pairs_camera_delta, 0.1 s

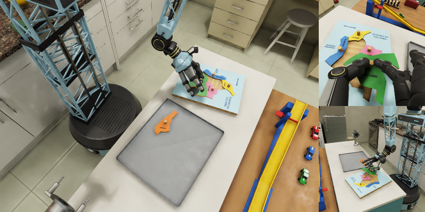R 209 -144 1042, 71 61 35, -30 72 -62, 8, tips 0 -18 176, 30 99 175, 0 14 178, -30 98 175. Camera 1698, 0 -53 -85

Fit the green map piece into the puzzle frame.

position x=+5 y=-12 z=+29 rotation rx=+0.1 ry=-1.2 rz=-1.9 grip=-8 thumb thumb_x=+0 thumb_y=+10 thumb_z=-4 index index_x=+0 index_y=+0 index_z=+0 middle middle_x=+0 middle_y=-17 middle_z=-7 ring ring_x=+0 ring_y=+0 ring_z=+0
